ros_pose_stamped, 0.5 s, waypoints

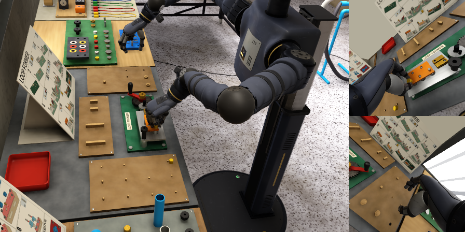R 500 -346 142, 0 0 -100, 99 16 0, 52, tips 15 13 125, 23 80 125, 7 81 126, -10 40 66, -22 39 60. L 474 110 76, -1 -1 -100, -100 1 1, 2, tips 15 -34 124, 16 -57 126, 7 -45 63, -10 -43 56, -22 -42 51. Base. Camera 685 1108 890, -21 -77 -60, -97 21 8
right_pose: {position: {x: 0.5003, y: -0.3455, z: 0.1419}, orientation: {x: 0.646, y: 0.763, z: -0.001, w: 0.001}}
right_gripper: {position: 0.0523}
right_thumb: {thumb_x: 0.0145, thumb_y: 0.0129, thumb_z: 0.1245}
right_index: {index_x: 0.0231, index_y: 0.0798, index_z: 0.1250}
right_middle: {middle_x: 0.0068, middle_y: 0.0807, middle_z: 0.1255}
right_ring: {ring_x: -0.0100, ring_y: 0.0403, ring_z: 0.0659}
right_little: {little_x: -0.0216, little_y: 0.0388, little_z: 0.0595}
left_pose: {position: {x: 0.4739, y: 0.1099, z: 0.0755}, orientation: {x: 0.705, y: -0.709, z: 0.001, w: 0.005}}
left_gripper: {position: 0.0020}
left_thumb: {thumb_x: 0.0148, thumb_y: -0.0342, thumb_z: 0.1239}
left_index: {index_x: 0.0160, index_y: -0.0572, index_z: 0.1256}
left_middle: {middle_x: 0.0069, middle_y: -0.0452, middle_z: 0.0632}
left_ring: {ring_x: -0.0102, ring_y: -0.0430, ring_z: 0.0563}
left_little: {little_x: -0.0220, little_y: -0.0418, little_z: 0.0514}
base: {forward: 0.0000, left: 0.0000, turn_left: 0.000}

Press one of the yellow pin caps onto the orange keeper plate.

right_pose: {position: {x: 0.5004, y: -0.3455, z: 0.1424}, orientation: {x: 0.647, y: 0.763, z: -0.001, w: 0.001}}
right_thumb: {thumb_x: 0.0147, thumb_y: 0.0125, thumb_z: 0.1245}
right_index: {index_x: 0.0231, index_y: 0.0800, index_z: 0.1251}
right_middle: {middle_x: 0.0068, middle_y: 0.0808, middle_z: 0.1256}
right_ring: {ring_x: -0.0100, ring_y: 0.0403, ring_z: 0.0661}
right_little: {little_x: -0.0213, little_y: 0.0388, little_z: 0.0595}
left_pose: {position: {x: 0.4740, y: 0.1102, z: 0.0801}, orientation: {x: 0.705, y: -0.709, z: -0.001, w: 0.006}}
left_gripper: {position: 0.0000}
left_thumb: {thumb_x: 0.0164, thumb_y: -0.0496, thumb_z: 0.1185}
left_index: {index_x: 0.0185, index_y: -0.0413, index_z: 0.1192}
left_middle: {middle_x: 0.0069, middle_y: -0.0452, middle_z: 0.0631}
left_ring: {ring_x: -0.0103, ring_y: -0.0432, ring_z: 0.0559}
left_little: {little_x: -0.0220, little_y: -0.0418, little_z: 0.0504}
